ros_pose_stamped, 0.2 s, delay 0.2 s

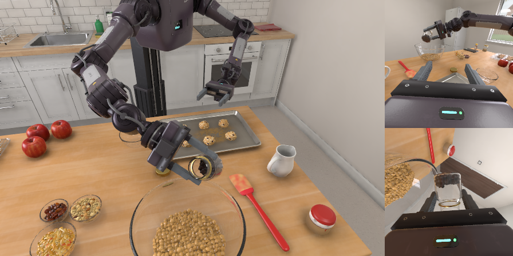R 605 -614 218, 92 12 -38, 25 57 78, 61. L 431 -255 172, 6 -100 0, -100 -6 0, 82. Camera 770 -935 597, -42 69 -59, 85 53 0
right_pose: {position: {x: 0.6054, y: -0.6139, z: 0.2184}, orientation: {x: 0.352, y: 0.751, z: 0.302, w: 0.469}}
right_gripper: {position: 0.0608}
left_pose: {position: {x: 0.4311, y: -0.2550, z: 0.1723}, orientation: {x: 0.514, y: -0.485, z: 0.514, w: 0.487}}
left_gripper: {position: 0.0822}

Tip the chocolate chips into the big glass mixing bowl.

right_pose: {position: {x: 0.6287, y: -0.6464, z: 0.1869}, orientation: {x: 0.510, y: 0.663, z: 0.337, w: 0.432}}
right_gripper: {position: 0.0512}
left_pose: {position: {x: 0.4311, y: -0.2551, z: 0.1723}, orientation: {x: 0.513, y: -0.485, z: 0.514, w: 0.487}}
